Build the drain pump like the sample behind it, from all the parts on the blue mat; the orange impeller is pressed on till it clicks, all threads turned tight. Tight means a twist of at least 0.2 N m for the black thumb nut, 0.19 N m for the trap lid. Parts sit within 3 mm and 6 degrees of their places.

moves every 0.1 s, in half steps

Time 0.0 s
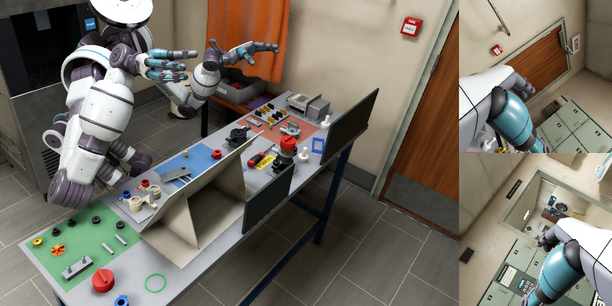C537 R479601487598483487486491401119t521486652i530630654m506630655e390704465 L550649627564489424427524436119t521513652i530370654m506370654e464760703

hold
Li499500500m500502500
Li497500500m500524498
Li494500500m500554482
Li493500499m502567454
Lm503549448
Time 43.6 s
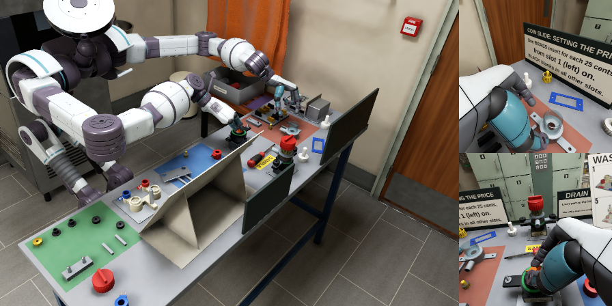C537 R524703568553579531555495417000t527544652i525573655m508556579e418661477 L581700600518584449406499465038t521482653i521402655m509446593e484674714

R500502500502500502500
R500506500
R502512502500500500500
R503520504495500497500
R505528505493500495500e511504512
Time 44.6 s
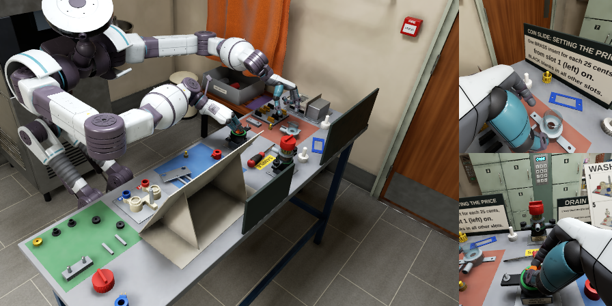C537 R523705568560576523554483417000t529545652i524574655m508556579e420662479 L581699600518584449406499465038t521482653i521402655m509446593e484674714

R515544505504500507500
R517544503516500517500
R518542500521500520500e497520496
R517544503518500519500
R514544507504498509500
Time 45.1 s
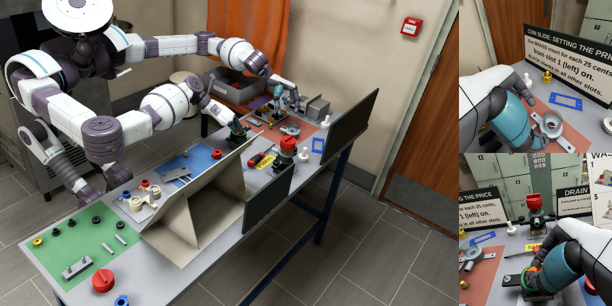C537 R524705567555577532554497416001t526542652i524572654m508556579e418663477 L581699600518584449406499465038t521482653i521402655m509446593e484674714

R510546510490498500500
hold
hold
hold
R507530503t497517494i504479492
R502516500502500508500t496513496i503483494e497496496 L508508500
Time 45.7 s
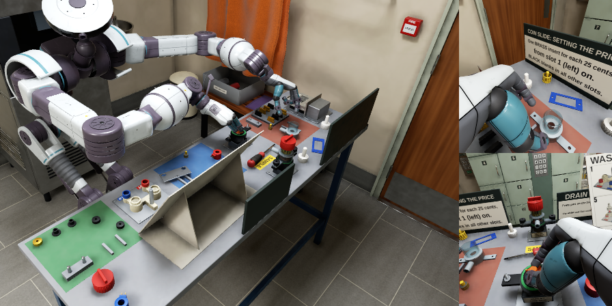C537 R524705568557577529554492416001t527543652i524573655m508556579e419663478 L581699600518584449406499465038t521482653i521402655m509446593e484674714

R502506500504500507500t496510497i502485495e498492498
R502498502504498507500t496509498i502487496e497494496
R500496502503498505500t497508498i502489497
R500494502505500503500t498507498i502490497
R500492500505500503500t498506498i501491497
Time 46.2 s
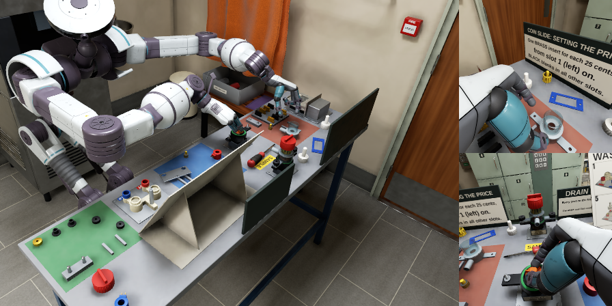C537 R524704568553579532555497416002t525542653i524573655m508556579e418662477 L582700600518584449406499465038t521482653i521402655m509446593e484674714

R500490500
R500490500502500502500i501492498
Rt500506499
hold
Rt501502500i500496499
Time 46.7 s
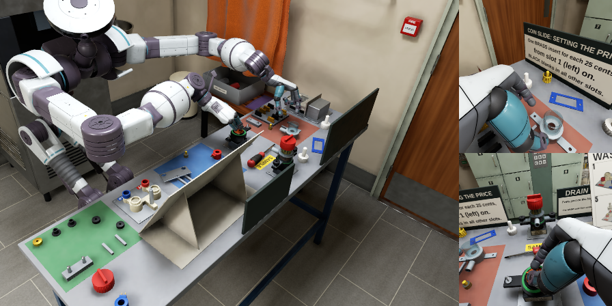C537 R524702568552579533555499416000t523545652i525570654m508556579e418662477 L581700600518584449406499465038t521482653i521402655m509446593e484674714

Ri500497499m500500501 L502502498
R500502500t500500499i500499500 L510508481
R500500500t500499500i500501500m500500499 L517516464500498498500
R500500500m500500499 L521524455e522506459
Rt500498500 L520526459
